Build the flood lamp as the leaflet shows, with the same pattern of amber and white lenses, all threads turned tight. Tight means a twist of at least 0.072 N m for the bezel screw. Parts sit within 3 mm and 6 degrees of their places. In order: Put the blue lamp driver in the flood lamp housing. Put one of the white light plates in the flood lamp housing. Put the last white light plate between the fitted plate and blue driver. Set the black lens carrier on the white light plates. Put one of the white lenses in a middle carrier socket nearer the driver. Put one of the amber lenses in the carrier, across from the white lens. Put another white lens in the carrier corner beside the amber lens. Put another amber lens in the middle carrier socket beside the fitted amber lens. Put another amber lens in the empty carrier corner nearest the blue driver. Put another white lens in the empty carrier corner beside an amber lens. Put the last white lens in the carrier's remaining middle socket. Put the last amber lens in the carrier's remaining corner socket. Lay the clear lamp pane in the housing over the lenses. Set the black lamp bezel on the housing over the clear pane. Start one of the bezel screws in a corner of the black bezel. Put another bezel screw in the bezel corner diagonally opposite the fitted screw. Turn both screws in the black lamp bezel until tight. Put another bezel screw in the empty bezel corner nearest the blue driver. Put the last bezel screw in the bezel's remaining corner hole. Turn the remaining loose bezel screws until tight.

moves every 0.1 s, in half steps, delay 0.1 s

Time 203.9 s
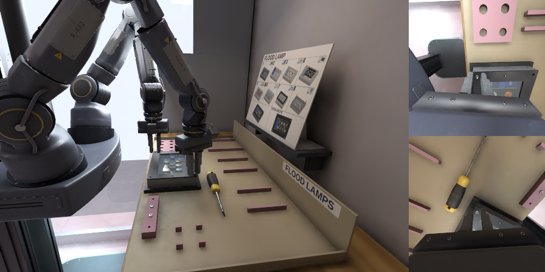C517 R492578398500600500443500418017e457456366 L451578444500600501597500525018e431451475

R498500501500374500500 L499498498500374500500e492490471
R498500501500376500500 L497500499500376500500
R498500501500374500500 L497500499502374499500
R499498498500376500500 L498498501502376499500
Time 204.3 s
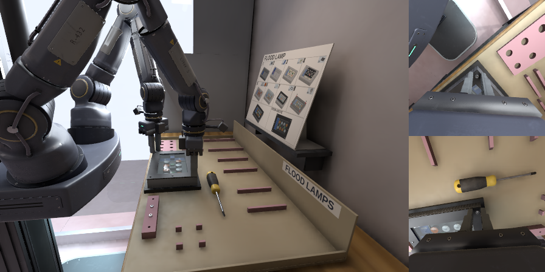C517 R492578398500600500539500408017e461459358 L451578444500600500530500595018e429448468

R497498499500374500500 L498498501500374500500
R497498499500374500500 L497500499499374498500
R498500501500374500500 L497500499500374500500
R497500499500374500500 L497498499502374499500
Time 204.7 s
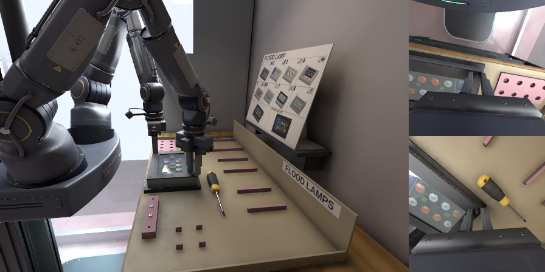C517 R492578398500600500596500473017e465463350 L451578444500600500444500583018e428446459

R498498501499374498500e521526466 L500498500502376499500
R497498499499374498500 L498500501500374500500
R499500498500376500500 L498500501499376498500
R498500501500374500500 L498498501500376500500
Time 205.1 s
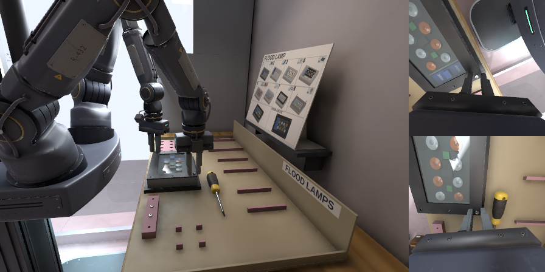C517 R492578398500600500582500558017e469468343 L451578444500600500400500508018e426445450

R498498501500374500500 L497498499502376499500e493500462
R498498501500376500500 L499498498502376499500
R500498500499374498500 L497500499500374500500
R498500501499380498483 L498500501499380498482
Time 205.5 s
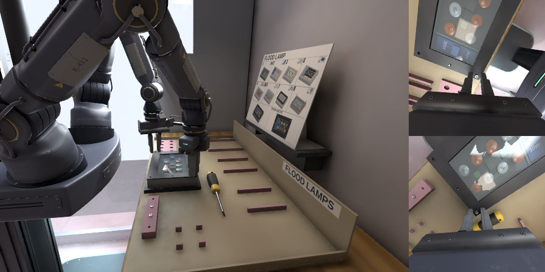C517 R492578398500600500517500599017e471473338 L451578444499600501424500435018e424446442

R496500502500400500500 L498500501502402499500
R498498501500424500500e510522483 L498498501502426499500
R498498501500460500500 L497498499500462500500
hold
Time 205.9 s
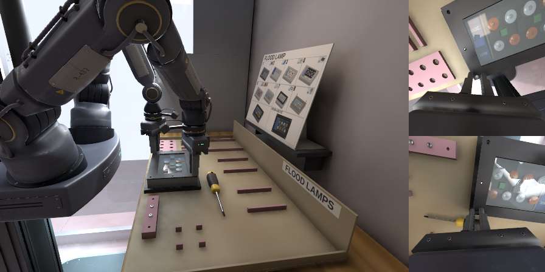C517 R492578398500600500454500589008e473477335 L451578444500600501478501403011e423446435

L498500501
hold
hold
hold
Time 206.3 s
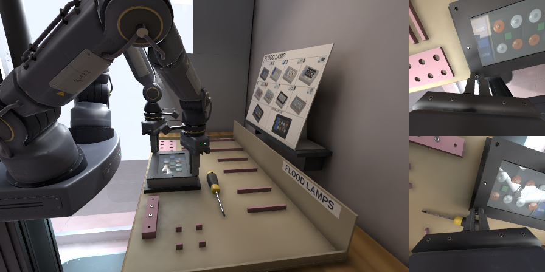C517 R492578398500600500452500588007e473477335 L451578444499600500480500402008e423446435

R498498501500524500500 L498500501500524500500
R498498501500554500500 L498500501500552500500
R498500501500586500500 L498500501500586500500
R498500501500610500500 L498500501498610501500
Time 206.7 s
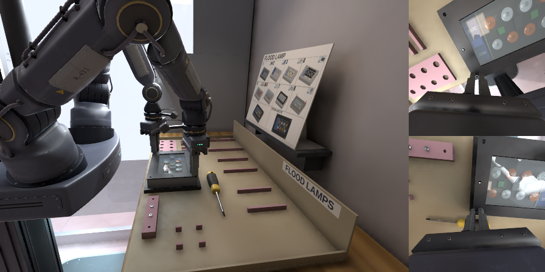C517 R492578398500600500495500600007e472475337 L451578444500600501439501420008e424446439

R498500501500624500500 L498500501498624501500
R498500501500626500500 L498500501498624501500
R498500501500626500500e488478524 L498500501498624501500
R498500501500624500500 L498500501498624501500
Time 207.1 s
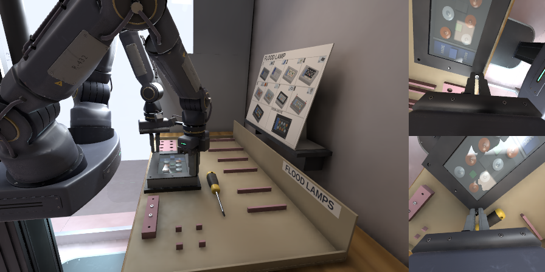C517 R492578398500600500567500574007e469469342 L451578444500600501401500486008e426445448

R498500501500624500500 L496500502498624501500e508504551
R498500501500624500500 L496500502500624500500
R498500501500624500500 L496500502500624500500
R498500501500628500500 L496500502500626500500
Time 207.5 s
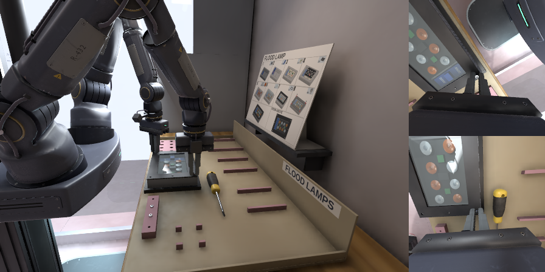C517 R492578398500600501600500496007e466465348 L451578444500600500427500568008e427446457

R498500501500628500500 L496500502501626502500
R498500501500624500500 L496500502501624502500
R498500501500626500500e486484534 L496500502499624503500
R498500501500624500500 L496500502499624503500
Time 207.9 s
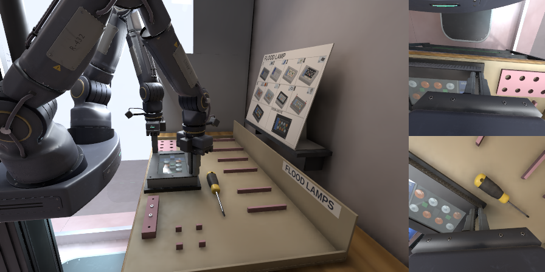C517 R492578398500600500559500419007e462460355 L451578444500600500507500600008e429448466

R498500501500626500500 L496500502500624500500
R498500501500626500500 L496500502500626500500e510516546
R498500501500626500500 L496500502500626500500
R498500501500626500500 L496500502501626502500
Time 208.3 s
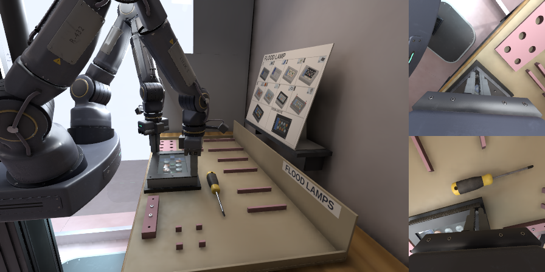C517 R492578398500600500474500403007e459457363 L451578443500600500582500557008e431450475

R498500501500628500500 L496500502501626502500
R498500501500624500500 L498500501501622502500
R498500501500626500500e483496542 L498500501500626500500
R498500501500624500500 L498500501500624500500
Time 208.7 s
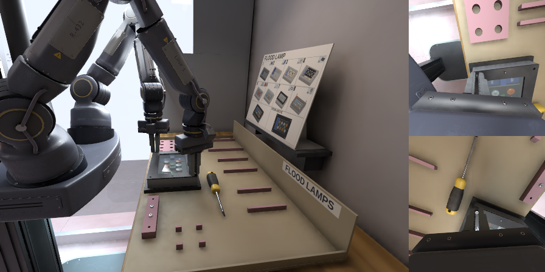C517 R492578398500600500408500460007e454455372 L451578443500600500596500472008e433454482

R498500501500626500500 L498500501500626500500
R498500501500622500510 L498500501500622500510
R498500501500600500500 L498500501500600500500
R498500501500568500500 L498500501500570500500
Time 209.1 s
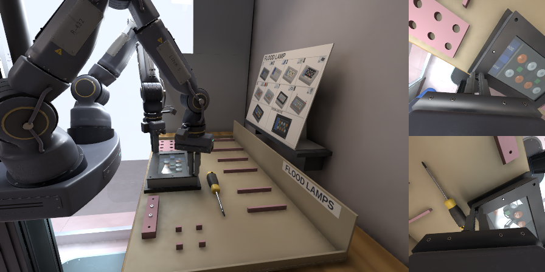C517 R492578398500600500409500541007e450455381 L451578444500600500544500410008e434457488

R498500501500514500500 L498500501500514500500
R497500499500464500500 L497500499500464500500
R499498498500416500500e517498463 L497498499500418500500
R497498499500390500500 L497498497500390500500
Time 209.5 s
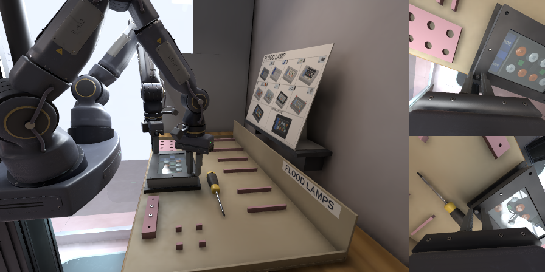C517 R492578398500600500403500526017e451455379 L451578444500600500557500418018e433457487

R499498498500376500500 L499498498500376500500
R497498499500376500500 L499500498500374500500
R497498499500376500500 L499500498502376499500
R497500499500374500500 L497498499502374499500
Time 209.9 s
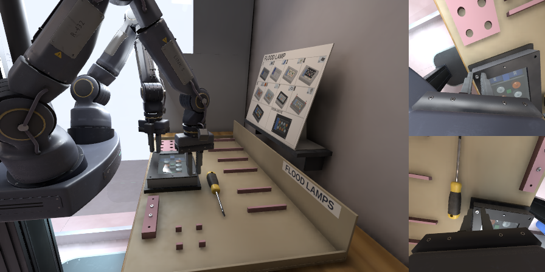C517 R492578398500600500419500441017e455456370 L451578444500600500600500493018e432453480

R499500498500374500500 L497498499500374500500
R499498498500376500500e525514451 L497498499500376500500
R498498501500374500500 L498500501500374500500
R497498499500376500500 L500498500500374500500
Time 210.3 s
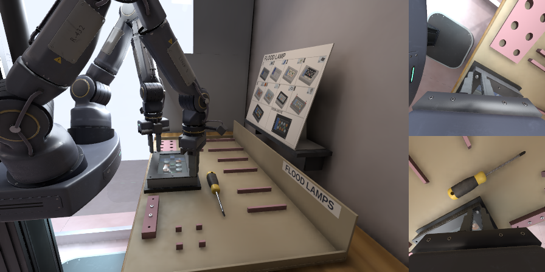C517 R492578398500600500496500400017e460458361 L451578444500600500568500573018e430450472

R498500501500376500500 L497500499500376500500
R497500499500376500500 L497500499502376499500
R498500501500372500500 L497500499502372499500
R497498499500376500500 L499498498500376500500
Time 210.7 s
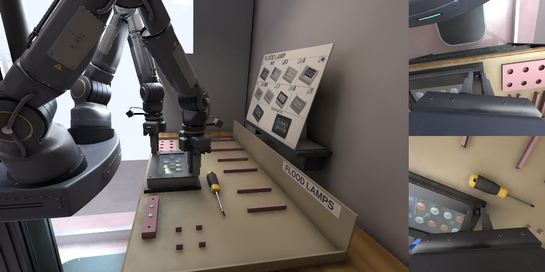C517 R492578398500600500575500434017e463462353 L451578444500600501485499599018e429447463

R500498500500376500500 L498498501500376500500e495494467
R499498498500376500500 L498498501500376500500
R498500501500376500500 L498500501502376499500
R498500501500376500500 L497500499502376499500
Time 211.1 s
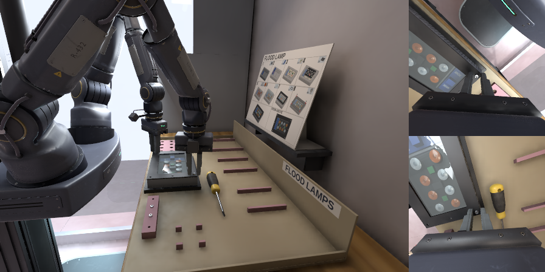C517 R492578398500600500599500516017e467466346 L451578444499600500414499551018e427446456

R498498501500374500500 L497498499501376497500
R497498499499374498500e517528467 L498498501499376498500
R497498499499374498500 L498500501500374500500
R498500501500376500500 L500500500500376500500
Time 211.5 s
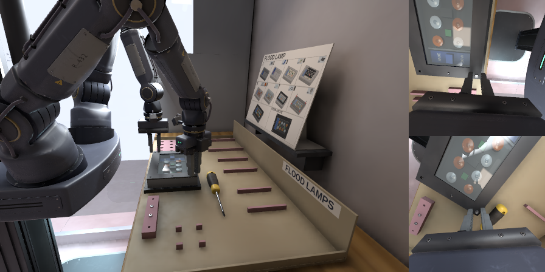C517 R492578398500600500549500587017e470471340 L451578444500600500406500465018e425445447

R498498501500374500500 L497498499502374499500e491504458
R498500501500376500483 L496498500500378500482
R498498501500396500500 L497498499500398500500
R498498501500428500500 L500500500500428500500
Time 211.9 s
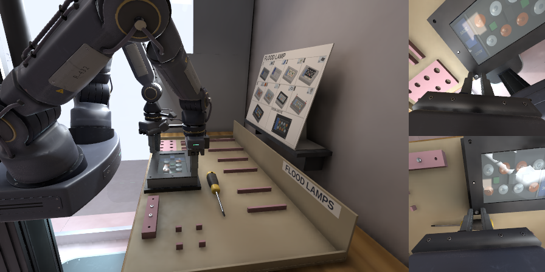C517 R492578398500600500463500593017e472476335 L451578443499600500469500405018e423446439

R497500499500460500500 L500500500502462499500e498504473
L496500502502486499500
hold
R498500501
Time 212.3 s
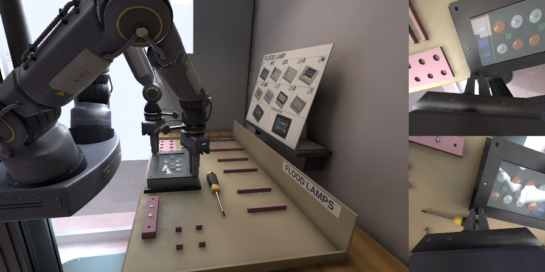C517 R492578398500600500452500588007e473477335 L451578444500600501480501402007e423447435

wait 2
R498500501500524500500 L498500501498524501500
R498500501500554500500 L498500501498554501500
R498500501500586500500e495486513 L496500502500586500500
R498500501500610500500 L496500502500610500500
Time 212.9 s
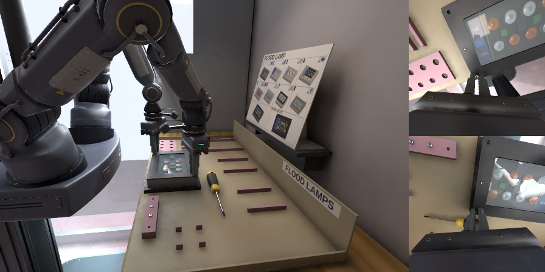C517 R492578398500600500476500597007e472475336 L451578444500600500456500410007e424446440

R498500501500620500500 L496500502500622500500
R498500501500626500500 L496500502498626501500
R498500501500626500500 L496500502499626503500
R498500501500628500500e487478527 L496500502501628502500
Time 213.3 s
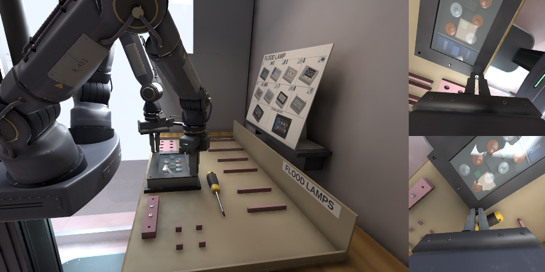C517 R492578398500600500558500582007e469470342 L451578444500600500403500475007e425445448

R498500501500624500500 L496500502500624500500
R498500501500624500500 L498500501498624501500
R498500501500626500500 L498500501499624503500
R498500501500626500500 L498500501501624502500
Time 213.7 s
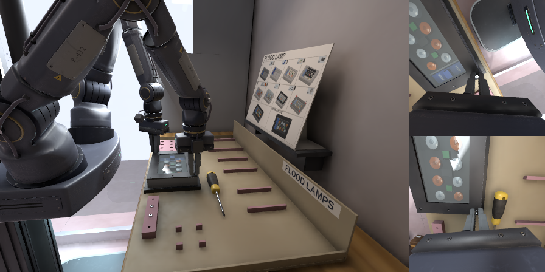C517 R492578398500600501600500494007e466465347 L451578444500600500428500569007e427446457

R498500501500624500500 L498500501500622500500
R498500501500624500500e488484533 L498500501500622500500
R498500501500626500500 L498500501500626500500
R498500501500626500500 L498500501500626500500
